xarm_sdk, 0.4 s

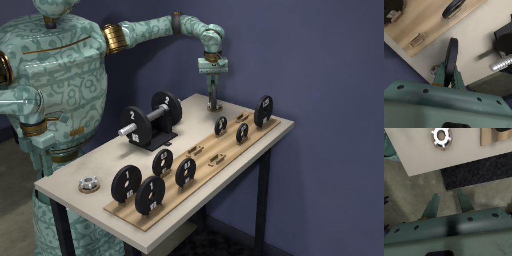R 450 -266 135, -1 0 -100, 99 15 -1, 44. L 404 476 136, -1 0 -100, -62 -78 1, 15. Base. Camera 1492 -661 809, -64 60 -48, 69 72 -2
right.set_servo_cartesian([449.6, -265.9, 135.0, -179.4, 0.1, 98.7])
right.set_gripper_position(340)
left.set_servo_cartesian([404.0, 475.7, 135.6, 179.6, 0.5, -38.3])
left.set_gripper_position(116)
base.move(0.0, 0.0, 0.0)

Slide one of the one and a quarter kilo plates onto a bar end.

right.set_servo_cartesian([449.0, -266.4, 135.0, -179.5, 0.1, 98.7])
left.set_servo_cartesian([337.0, 412.7, 130.3, 179.2, 1.7, -9.8])
left.set_gripper_position(7)
